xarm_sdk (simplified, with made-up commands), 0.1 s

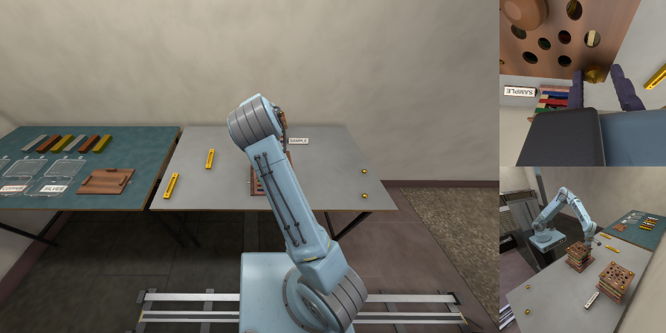R 607 118 159, -1 0 -100, -32 95 0, 37. Base. Camera 18 184 712, 66 0 -75, 0 -100 0
arm.set_servo_cartesian([607.2, 117.8, 158.6, 179.8, -0.5, -161.1])
arm.set_gripper_position(440)
base.move(0.0, 0.0, 0.0)

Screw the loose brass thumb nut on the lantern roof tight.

arm.set_servo_cartesian([608.2, 121.8, 158.6, 179.8, -0.5, -151.1])
arm.set_gripper_position(180)
base.move(0.0, 0.1, 0.0)
